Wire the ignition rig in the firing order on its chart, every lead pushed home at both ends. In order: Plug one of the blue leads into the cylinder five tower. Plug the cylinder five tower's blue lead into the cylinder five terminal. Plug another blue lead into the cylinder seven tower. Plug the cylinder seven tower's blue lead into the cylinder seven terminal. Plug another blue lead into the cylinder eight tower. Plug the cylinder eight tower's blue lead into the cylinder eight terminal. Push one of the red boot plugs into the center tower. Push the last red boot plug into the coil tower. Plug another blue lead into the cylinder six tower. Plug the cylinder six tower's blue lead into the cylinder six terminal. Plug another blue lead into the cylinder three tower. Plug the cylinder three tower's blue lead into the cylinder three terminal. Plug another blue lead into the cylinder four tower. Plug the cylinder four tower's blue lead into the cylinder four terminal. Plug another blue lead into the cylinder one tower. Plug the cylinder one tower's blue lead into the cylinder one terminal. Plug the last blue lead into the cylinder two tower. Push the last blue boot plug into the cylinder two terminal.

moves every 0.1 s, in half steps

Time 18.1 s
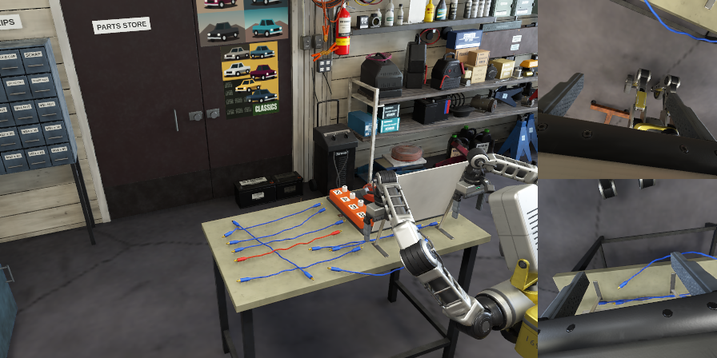C527 R675717589500600500410500456110e741686574 L591722564500600500590500544110e601696498

hold
R500498500 L500498500
R500490500e500490500 L500490500e500490500
R500480500e500478500 L500480500e500478500
R500470500e500468500 L500470500e500470500
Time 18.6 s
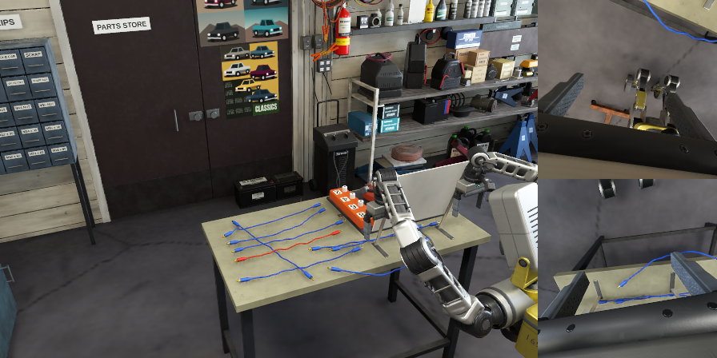C527 R675714589500600500410500456110e741683574 L591720564500600500590500544110e601694499

R500464500e500464500 L500462500e500464500
R500454500e498460501 L500454500e501458502
R500446500e496458500 L500448500e505454504
R500452500e497458499 L500452500e504456503
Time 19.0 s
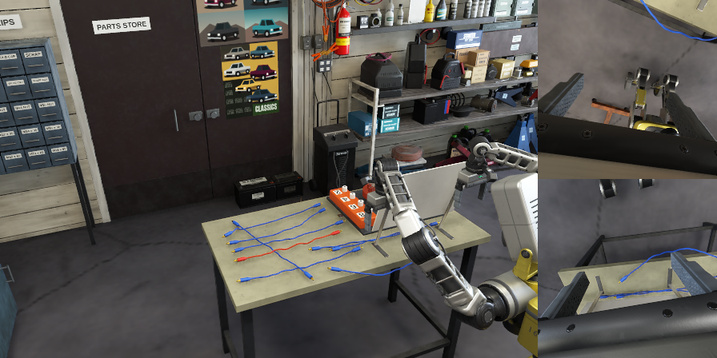C527 R675704589500600500410500456110e741675574 L591710564500600500590500544110e601685499

R500460500e500458500 L500460500e500460500
R500462500e502458499 L500462500e499460498
R500460500e500458500 L500460500e500460500
R500458500e500460500 L500456500e501458502
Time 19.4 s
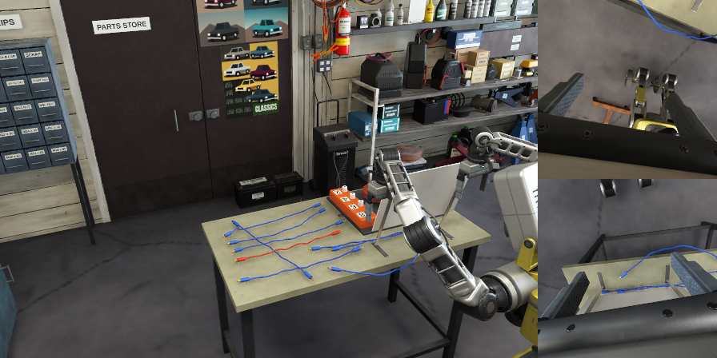C527 R675695589500600500410500456110e741666573 L591701564500600500590500544110e601676499

R500460500e500460500 L500458500e500460500
R500462500e500460500 L500462500e499460498
R500460500e500460500 L500462500e500460500
R500460500e500460500 L500460500e500460500
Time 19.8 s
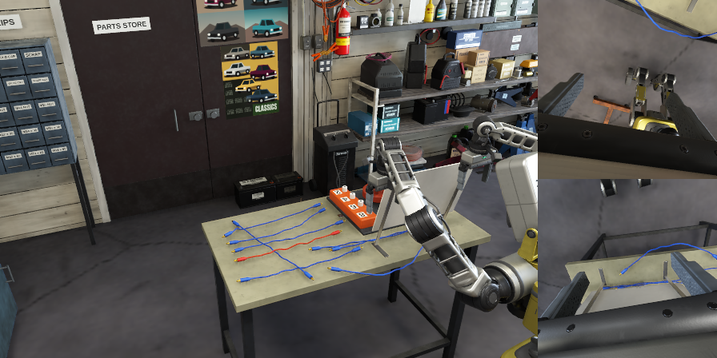C527 R675687589500600500410500456110e741657573 L591692564500600500590500544110e602667499

R500462500e500460500 L500462500e497460499
R500460500e500458500 L500462500e497460499
R500458500e500458500 L500458500e500458500
R500458500e500458500 L500458500e501458502
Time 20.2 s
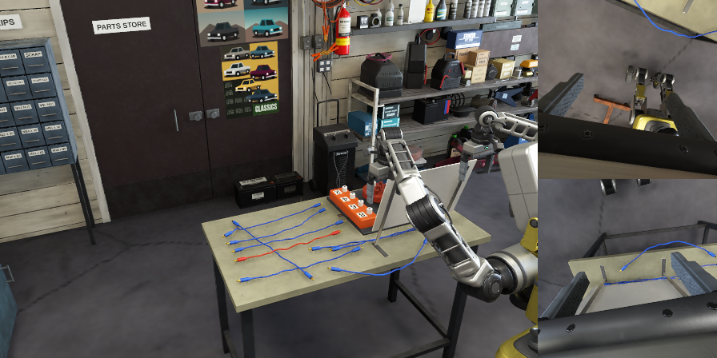C527 R675679589500600500410500456110e741648573 L591684564500600500590500544110e601658499

R500460500e500460500 L500460500e500458500
R500460500e500460500 L500462500e500460500
R500460500e500460500 L500460500e500460500
R500460500e500460500 L500460500e500460500
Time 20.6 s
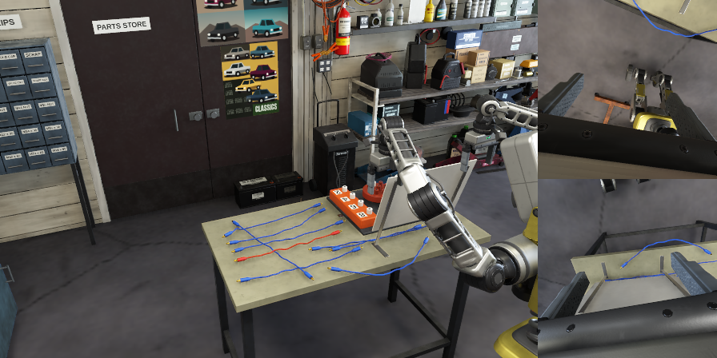C527 R675669589500600500410500456110e741640573 L591674564500600500590500544110e601649499

R500460500e500460500 L500460500e500460500
R500462500e500460500 L500460500e500460500
R500464500e501460502 L500462500e499460498
R500470500e504460503 L500470500e496462497
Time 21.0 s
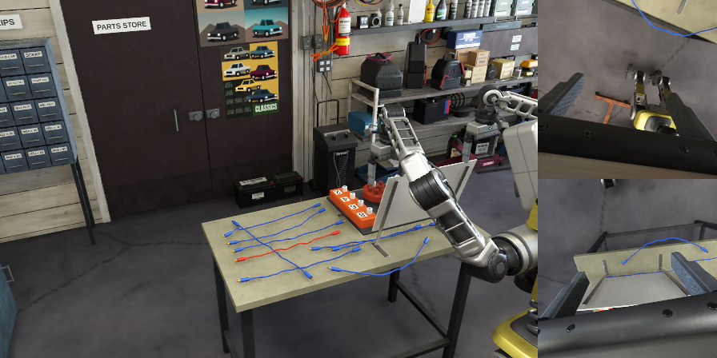C527 R675660589500600500410500456110e741631573 L591666564500600500590500544110e601641499

R500478500e504468503 L500480500e495470496
R500488500e503482501 L500488500e497484499
hold
hold
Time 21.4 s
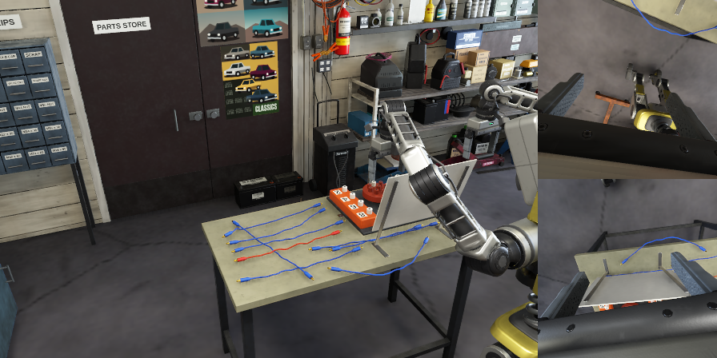C527 R675658589500600500410500456110e741626574 L591663564500600500590500544110e601637498

hold
hold
B500500502
B500500508
B500500516
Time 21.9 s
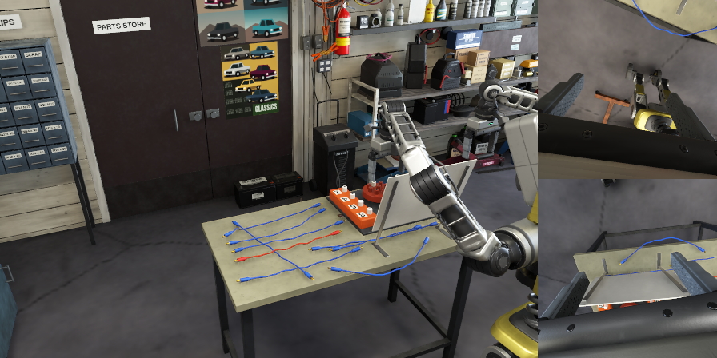C527 R674657588500600500411500454110e741626574 L590663562500600500589500546110e601637498

B499500526
R497500499 L499500498 B499500534
L498500496 B499500542
B499500550
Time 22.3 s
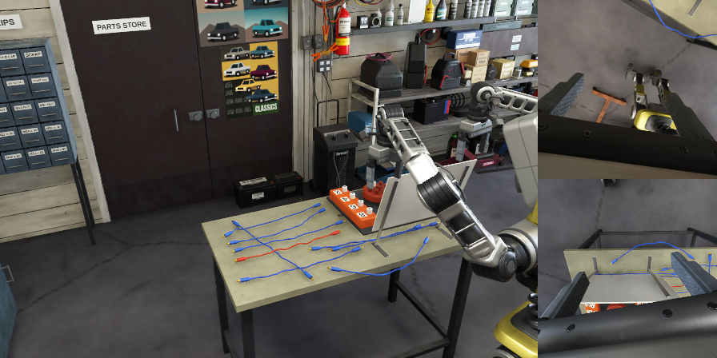C527 R665658584500600500417500445110e734626577 L585663549500600500583500555110e602637487

B499500557
B499500562
B499500568
B499500573
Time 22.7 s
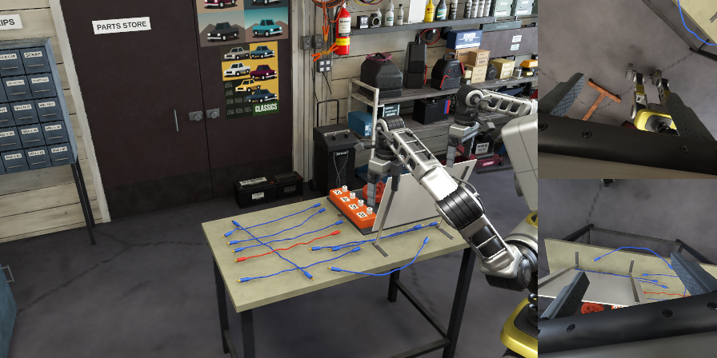C527 R651658575500600500429500430110e721626581 L580663525500600500571500570110e608637468

B499500576
B499500579
L501500497 B498500581
B498500582
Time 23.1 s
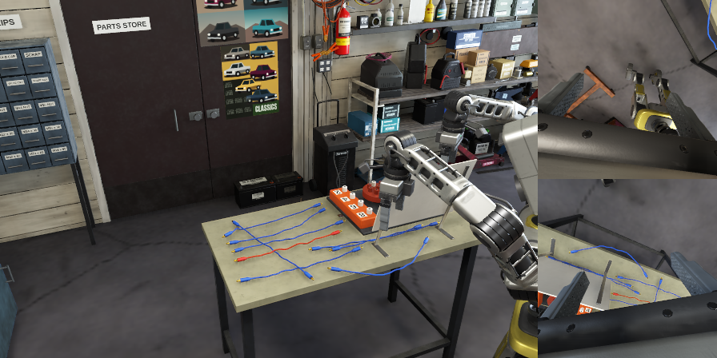C527 R637658560500600500448500415110e703626583 L579663494500600500552500585110e621637446

B499500582
B499499581
B498499579
R500500500 L501498502 B498500576
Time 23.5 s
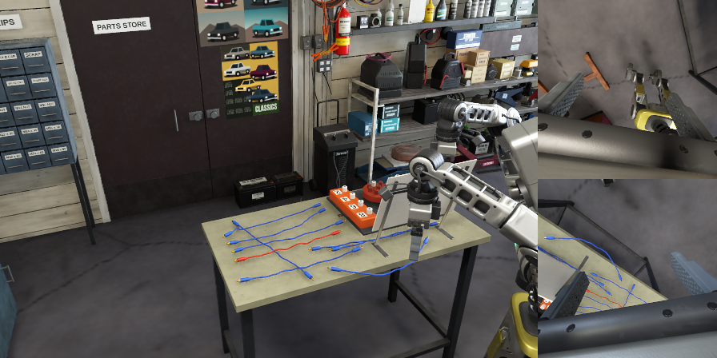C527 R627658542500600500470500405110e686626580 L587663464500600500530500595110e639637428

B499500572
B499500568
B499500562
B499500556
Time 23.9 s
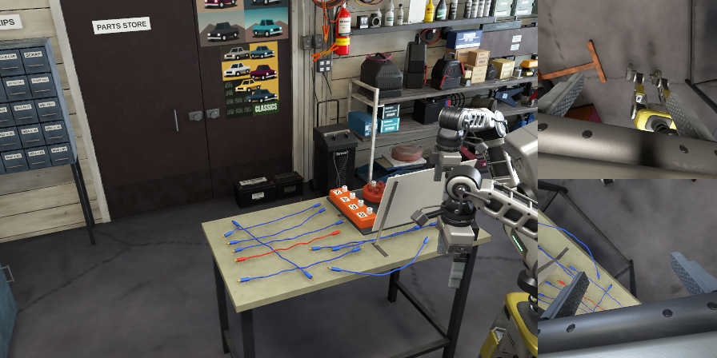C527 R622658526500600500489500401110e671627575 L598663442500600500510500599110e657637416

L500500500 B499500549
L498500501 B499500541
R501500502 B500500533
L499500503 B500500525
